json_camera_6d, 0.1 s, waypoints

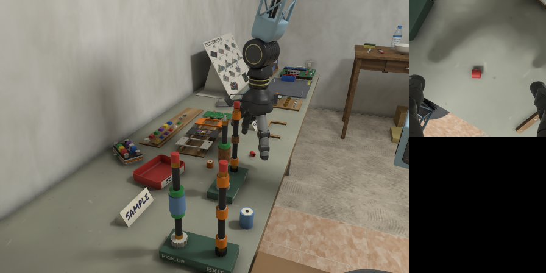R 158 11 990, -1 90 43, -21 -42 88, 152, tips 0 -90 176, 30 123 159, 0 90 178, -30 125 157. Camera 499, 0 -90 -43
{"arm": {"position": [0.158, 0.011, 0.990], "rotation": [-0.978, 0.085, -0.191, -0.209, -0.423, 0.882], "gripper": 0.152, "thumb": [0.000, -0.090, 0.176], "index": [0.030, 0.123, 0.159], "middle": [0.000, 0.090, 0.178], "ring": [-0.030, 0.125, 0.157]}}

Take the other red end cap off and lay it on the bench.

{"arm": {"position": [0.156, 0.007, 0.982], "rotation": [-0.978, 0.085, -0.191, -0.209, -0.423, 0.881], "gripper": 0.152, "thumb": [0.000, -0.090, 0.175], "index": [0.030, 0.125, 0.157], "middle": [0.000, 0.088, 0.178], "ring": [-0.030, 0.125, 0.157]}}
